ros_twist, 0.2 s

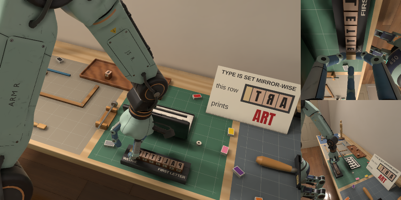R 305 -90 43, -3 14 -99, -94 34 8, 34, tips 0 -20 146, 17 11 147, -31 18 147. Base. Camera -178 -365 694, 69 32 -64, 48 -88 7

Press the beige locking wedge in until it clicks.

twist: {linear: {x: 0.002, y: 0.000, z: 0.012}, angular: {x: 0.00, y: 0.00, z: 0.00}}
gripper: {position: 0.019}
thumb: {thumb_x: 0.000, thumb_y: 0.000, thumb_z: 0.000}
index: {index_x: 0.000, index_y: 0.000, index_z: 0.000}
middle: {middle_x: 0.000, middle_y: 0.000, middle_z: 0.000}
cmd_vel: {linear: {x: 0.000, y: 0.000}, angular: {z: 0.00}}
